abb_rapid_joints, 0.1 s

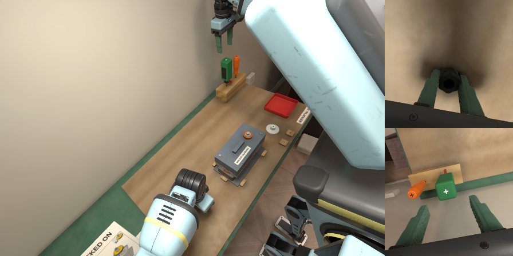R joints 134 22 -95 38 -81 105 -163, 655 -294 307, 0 0 -100, 0 100 0, 64. L joints 112 57 -105 126 77 -77 -20, 392 246 29, 0 1 -100, 100 0 0, 29. Torso joints 420. Base. Camera 209 320 706, 51 -37 -78, -74 -65 -17
T_ROB_R: MoveAbsJ [133.7,22.2,-94.6,38.5,-81.2,104.9,-163.2], vmax, fine, tool0;
T_ROB_R: g_MoveTo 64.2;
T_ROB_L: MoveAbsJ [111.5,57.2,-104.6,126.0,77.4,-77.2,-19.6], vmax, fine, tool0;
T_ROB_L: g_MoveTo 29.2;
Set_torso [420.4];
Set_base [0.0,0.0,0.0];

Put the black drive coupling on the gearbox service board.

T_ROB_R: MoveAbsJ [133.7,22.2,-94.6,38.4,-81.2,104.9,-163.2], vmax, fine, tool0;
T_ROB_L: g_MoveTo 50.2;
Set_base [-0.1,0.0,0.0];
